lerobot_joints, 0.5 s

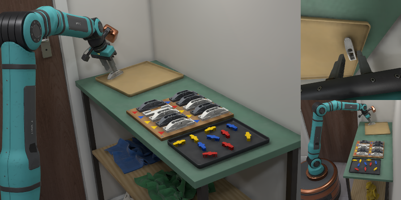R joints -49 14 96 -10 47 25, 616 590 52, 35 20 -91, -49 87 0, 31. Camera -30 -1305 761, 36 84 -40, 90 -43 -9
{"j1.pos": -48.8, "j2.pos": 14.2, "j3.pos": 95.8, "j4.pos": -10.5, "j5.pos": 47.5, "j6.pos": 25.3, "grip.pos": 28}

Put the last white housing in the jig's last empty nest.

{"j1.pos": -48.8, "j2.pos": 14.8, "j3.pos": 97.2, "j4.pos": -10.8, "j5.pos": 45.4, "j6.pos": 25.8, "grip.pos": 28}
